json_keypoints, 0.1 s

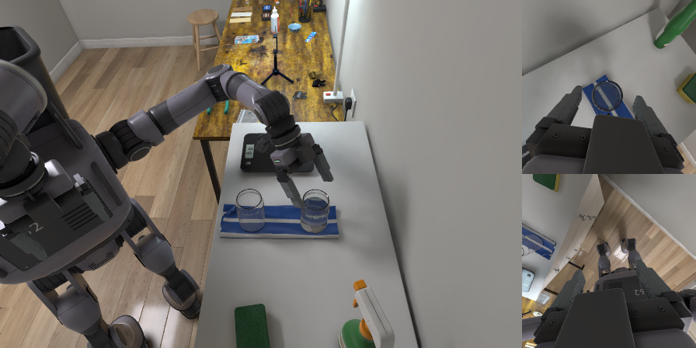R 338 48 1227, 0 0 -100, 0 -100 0, 94. L 488 488 1082, 59 2 -81, 5 -100 0, 94. Camera 776 119 1666, -52 40 -75, 67 74 -6
{"right": {"points": [338.1, 48.3, 1347.3, 338.1, 105.4, 1227.4, 338.2, -8.6, 1227.3]}, "left": {"points": [417.2, 485.0, 1178.7, 490.7, 430.9, 1082.1, 485.3, 544.8, 1081.5]}}

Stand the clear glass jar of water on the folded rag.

{"left": {"points": [399.7, 484.3, 1218.1, 473.1, 430.3, 1121.3, 467.5, 544.1, 1120.8]}}
